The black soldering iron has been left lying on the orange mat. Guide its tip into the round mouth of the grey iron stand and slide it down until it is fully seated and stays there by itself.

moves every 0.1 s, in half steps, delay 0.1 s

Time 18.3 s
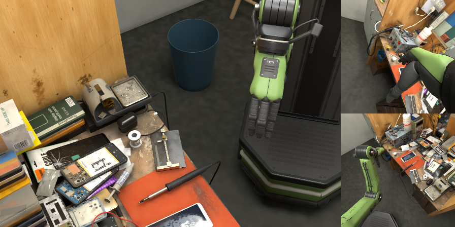C550 R542690405500600500473500404096t515488623i521606624m504606625r487607622e556700470

hold
Rm500498500
Ri498500500m500481499r500489501
Ri496500500m500456485r500458494
Ri495500500m502446462r502437467
Rm502461457r503452448
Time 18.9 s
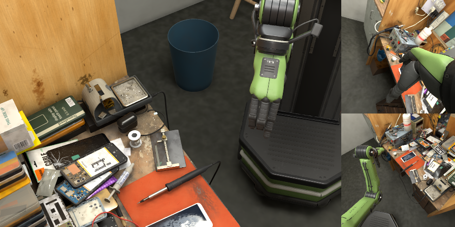C550 R542690405500600500473500404080t515488623i517606624m504559607r488560612e556700470

Ri498500500m502484471r502481459
Rr501497481
Rm500499494r500499493
Rt500501500i500499500m500500495r500500495
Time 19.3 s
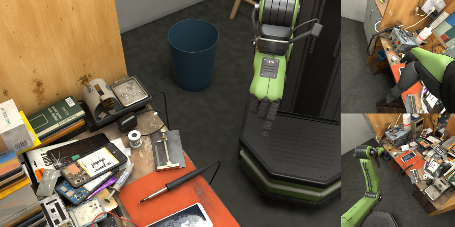C550 R542690405500600500473500404072t515488623i515605624m506543578r490539569e556700470

R493506498501498504500t500509501i500491501
R482518497500492510500t500514501i500488501
R465534495499486518500t500515501i500485501
R451548493498482527500t500513500i500486500
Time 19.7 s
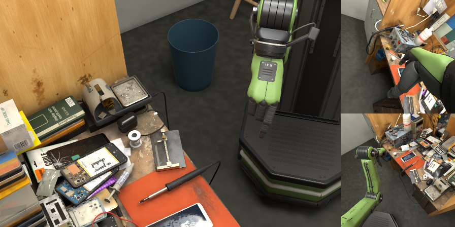C550 R536695404489599500480498402048t515503624i515589625m506543574r490540566e555702472

R445554492499480531500t500513500i500487500
R445554492501478533500t500513500i500488500
R447554494501478533500t500512500i500489500
R447554494501480533500t500508500i500495500
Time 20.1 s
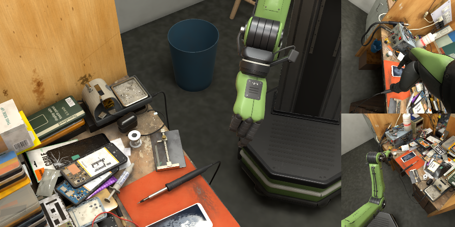C550 R525705403469595497496496400027t515517624i515575625m506543574r490540566e551707481

R447554494501480533500t500502500i500497500
R448554495501480533500t500502500
R449554497502480532500i500495499
R449552497501480533500t500500499i499500500
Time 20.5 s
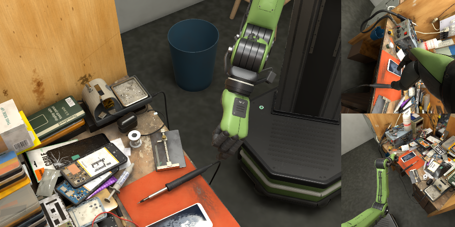C550 R513717401447585492512498401021t515521624i516572625m506543574r490540566e547712489

R449552497501480533500t500505499i500495499r500500499
R450552499501480533500t500501500i500501500r501500500
R459546500500484528500t500500501r500500501
R470534501502488522500r500500501
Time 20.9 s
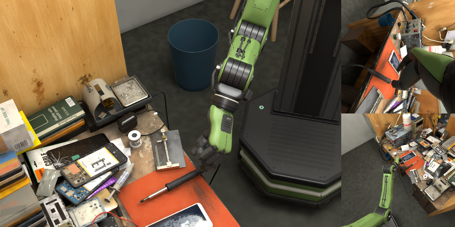C550 R501727401431570484526503403019t515523624i515571625m506543574r490540566e544714497

R482520499501492514500t500499500
hold
hold
hold
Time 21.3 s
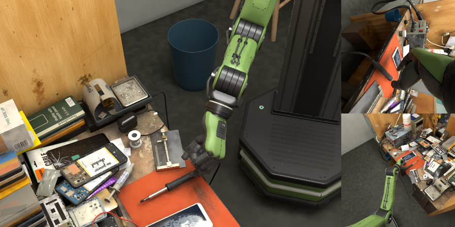C550 R499730400427566481529505405020t515522624i515572625m506543574r490540567e544715499

R500502500
R496512498498500501500
R493524495500498503500
R492532493
R492534493
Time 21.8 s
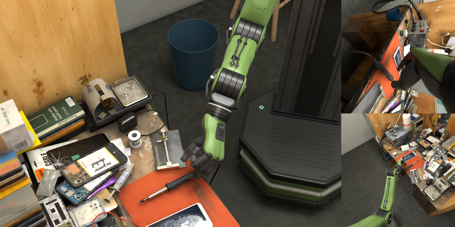C550 R498734400427565481530506405021t515522624i515572625m506543574r490540567e544715499

R496530495
R499524498
R500518500500500500500
R502510499
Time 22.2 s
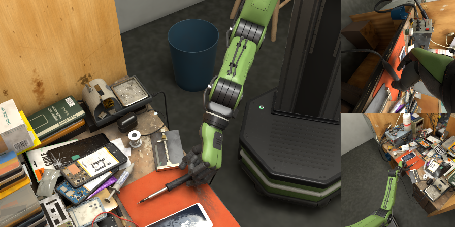C550 R497740399427565480530506405021t515522624i515572625m506543574r490540567e544715499

hold
R500502500
Rt500504500i500498500
Rt500505500i500497500
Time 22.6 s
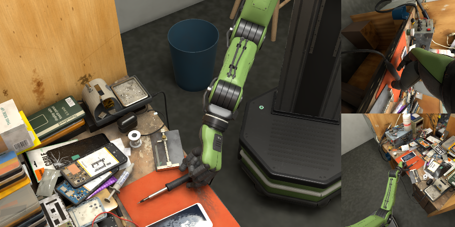C550 R497741399427565480530505405020t515523624i515571625m506543574r490540567e544715499

hold
Rt500504500i500497500
Rt500504500
Rt500504500i500497500
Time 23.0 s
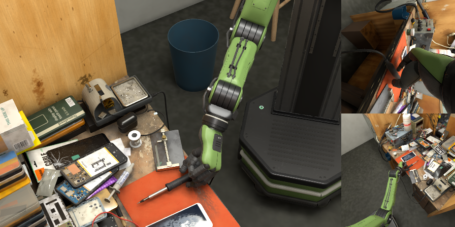C550 R497741399427565480530505405013t515528624i516568625m506543574r490540567e544715499

Rt500504500i500497500
Ri499497500
Rt499504500i499497500
Rt500504500i500497500
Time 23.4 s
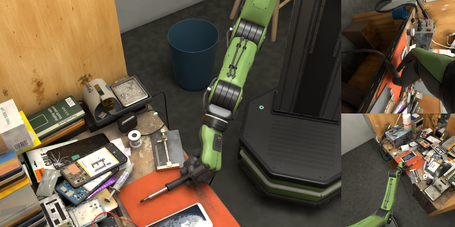C550 R497741399427565480530505405006t515533624i515565625m506543574r490540567e544715499

Rt500499500i500496500
Rt500502499i500498499r500500499
Rt501507498i501494498m500500498r500500497
Rt501509497m500500497
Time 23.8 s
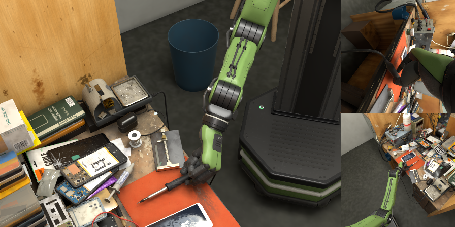C550 R497741399427565480530505405005t515533624i515563625m506543573r490540565e544715499

Rt501506498i501496499m500500497r500500497
Rm500500497r500500497
Ri501495499m500500497r500500497
Rt501506499m500500497r500500497
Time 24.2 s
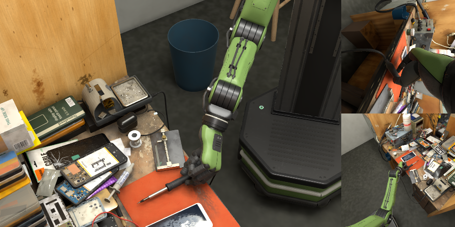C550 R497741399427565480531505405004t515534624i516563625m506543569r490540561e544715499

Ri500494499m500500497r500500497
Rt501507498m500500497
Ri500493498m500500497r500501498
Rt501508498i501492498
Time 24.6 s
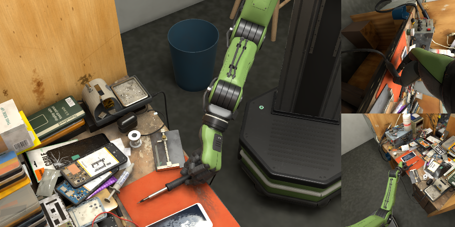C550 R497741399427565480531505405004t515534624i515563625m506544565r490541558e544715499

R500498500t501509498m500501498r500501499
R500492500r500501499e501494502
R500482500e501482502
R500468500t501509497i502490497m500501499r500501499e501468502
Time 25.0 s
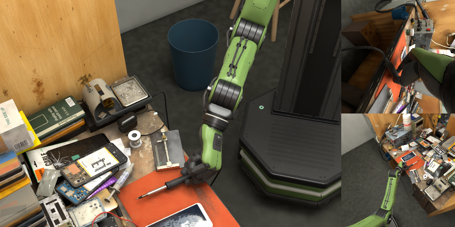C550 R497738399427565480531505405004t516535624i515563625m506545563r490542557e544713499

R500456500t501510497e500460500
R500448500t501511497i502488497e499458498
R500452500t500512496i501487496e500460500
R500458500t500513496i502486496e500462500
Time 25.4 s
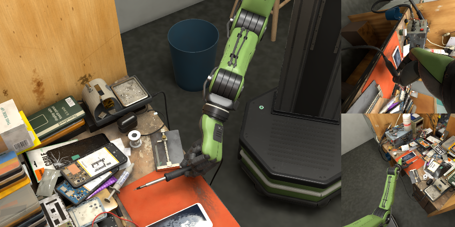C550 R497729399427565480530506405003t516536624i515563625m506545563r490543556e544705499

R500460500i502486495e501462502
R500460500e500462500
R500462500e501462502
R500462500e501462502
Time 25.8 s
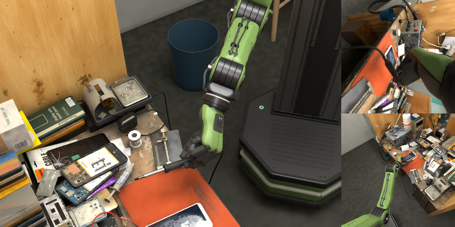C550 R497720399427565480530505405003t516535624i515562625m506545563r490543556e544696499

R500462500e501462502
R500462500e501462502
R500460500e501462502
R502462499e501462502
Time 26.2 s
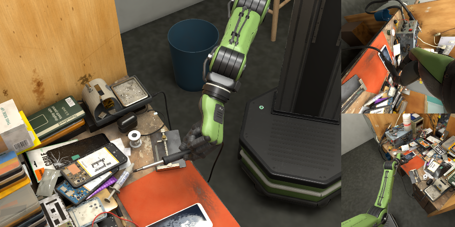C550 R497710399427565480530505405003t516535624i515562625m506545563r490543556e544687499

R502464499e501462502
R500464500e501462502
R500470500e502462503
R501484502e502472503
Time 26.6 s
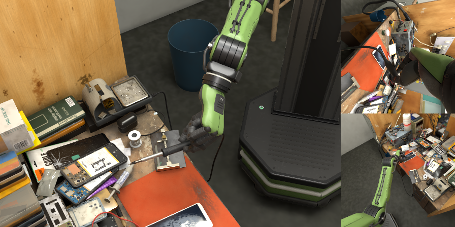C550 R497703399427565480530505405003t516535624i515562625m506545563r490543556e544679499

R501496502500500500500
hold
hold
hold
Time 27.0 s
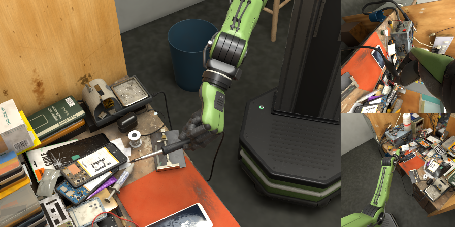C550 R497703399427565480531505405003t516535624i515562625m506545563r490543556e544678499

hold
R505494509503500500500
R508492519507498502500
R509498537514498504500
R510506554519496505500
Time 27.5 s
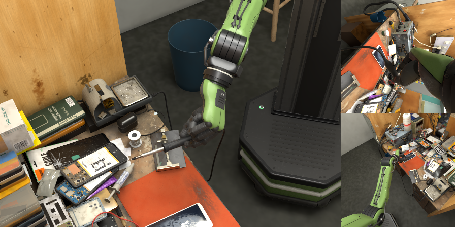C550 R498703402426565482531509405003t516535624i515562625m506545563r490543556e544679502

R508512571526494507500
R506516585533494509500
R503516590537494509500t499514495
R499514588537492509500
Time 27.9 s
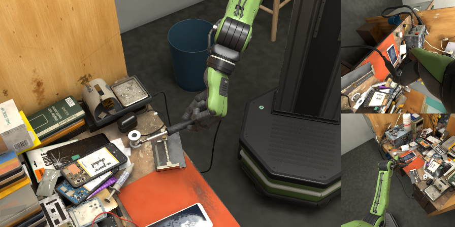C550 R499706421423563494535534413003t516535624i515562625m506545563r490543556e544681512

R497512587536492510500
R494512586537492509500
R490510584537492509500
R486508582537492509500
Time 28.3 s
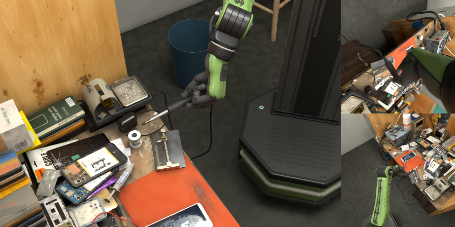C550 R498708441418558505537559428003t515536624i515562625m506545563r490543556e541682521

R484506579537492509500
R480504577536492510500
R477502577536492510500
R470500575537492509500
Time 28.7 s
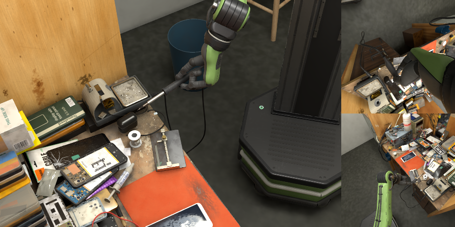C550 R495709456415551513537576447003t515536624i515562625m506545563r490543556e537680530

R463500573537492509500
R458502569536494510500
R455502562530496509500
R456502550522498508500
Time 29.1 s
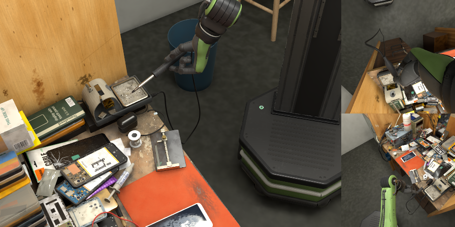C550 R487709472411540520534590471003t515536624i515562625m506545563r490543556e530676536

R465502536513500507500
R475504523507502505500
R486504511
R495500504501500502500
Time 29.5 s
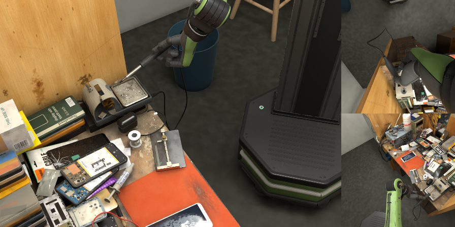C550 R479710479409534524530593480003t515536624i515562625m506545563r490543556e527674539

R500498500
hold
hold
hold
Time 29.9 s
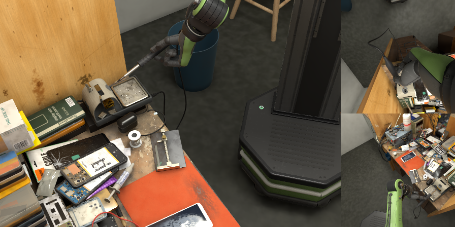C550 R479710479409534524529594480003t515536624i515562625m506545563r490543556e527674540

hold
hold
hold
hold
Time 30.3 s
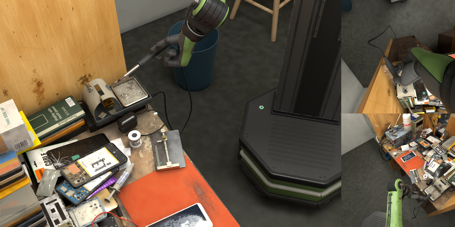C550 R479710479409534524529593480003t515536624i515562625m506545563r490543556e527674540

hold
hold
hold
hold
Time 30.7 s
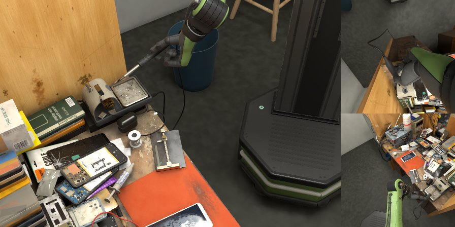C550 R479710479409534524529593480003t515536624i515562625m506545563r490543556e527674540

hold
hold
hold
hold
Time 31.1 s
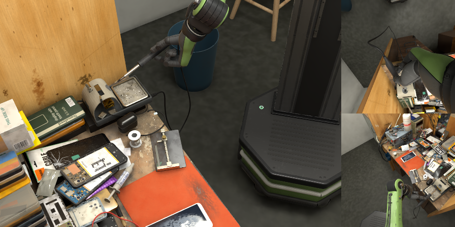C550 R479710479409534524529593480003t515536624i515562625m506545563r490543556e527674540

hold
hold
hold
hold
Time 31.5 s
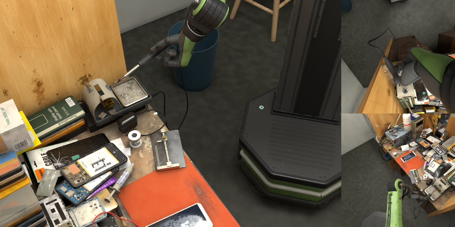C550 R479710479409534524529593480003t515536624i515562625m506545563r490543556e527674540

hold
hold
hold
hold
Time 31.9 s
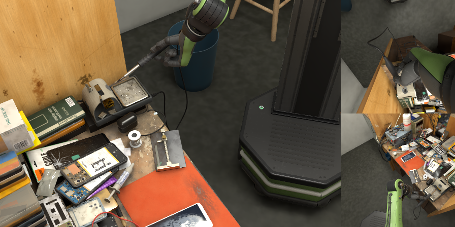C550 R479710479409534524529593480003t515536624i515562625m506545563r490543556e527674540

hold
hold
hold
R500500487502506496500
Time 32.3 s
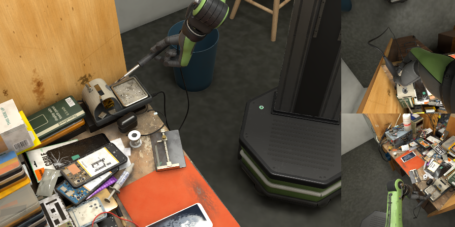C550 R479710479409534524530593480003t515536624i515562625m506545563r490543556e527674540

R496500475502512493500
R491502479502510496500
R487504487
R487504493
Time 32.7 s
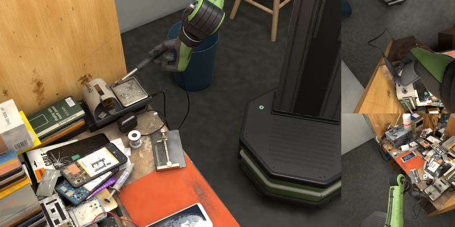C550 R477711475412536530531593480003t515536624i515562625m506545563r490543556e527675532

R487504493
R485504491
R486506488
R486506488498498501500
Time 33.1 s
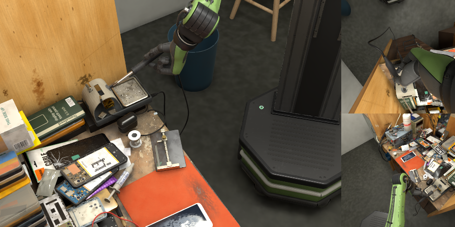C550 R474712473411536529531593479003t515536624i515562625m506545563r490543556e526674530

R485504491497496502500
R488504494495496504500
R489504493495496504500
R489504493495496504500
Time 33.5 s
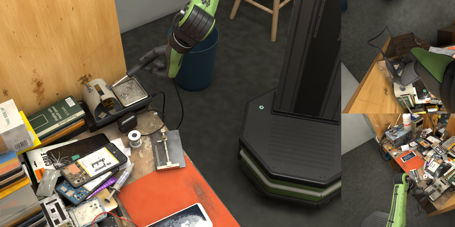C550 R471713472410535525530593477003t515536624i515562625m506545563r490543556e526674530

R489504493497496502500
R491504495t500512496
R491502492
R491502492
